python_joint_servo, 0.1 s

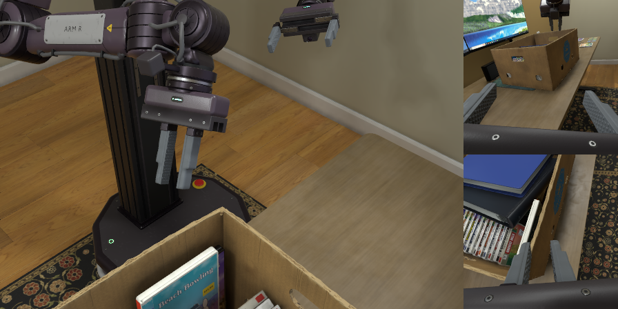R joints 14 33 -12 103 -6 -98 -89, 547 -395 316, 29 -54 -79, -95 -29 -15, 24. L joints 31 68 -93 113 26 24 -152, 386 78 282, 48 -88 -7, -85 -44 -27, 110. Torso joints 876. Camera 1003 -740 828, -54 55 -64, 71 70 0
right.servo_j([0.243, 0.573, -0.202, 1.804, -0.104, -1.714, -1.560])
right.gripper.move(0.024)
left.servo_j([0.533, 1.186, -1.622, 1.972, 0.461, 0.426, -2.648])
left.gripper.move(0.110)
torso.move(0.876)

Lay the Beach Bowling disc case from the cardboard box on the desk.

right.servo_j([0.369, 0.472, -0.141, 1.641, -0.102, -1.777, -1.604])
